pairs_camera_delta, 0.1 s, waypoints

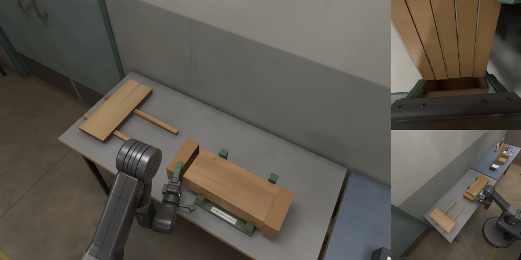R -63 170 1181, 22 -78 58, 0 60 80, 92. Base. Camera 1148, 0 -59 -80

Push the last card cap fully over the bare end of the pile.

position x=+20 y=+8 z=-6 rotation rx=+0.2 ry=-0.1 rz=+0.3 grip=-2 | base forward=+0 left=+0 turn_left=+0.0
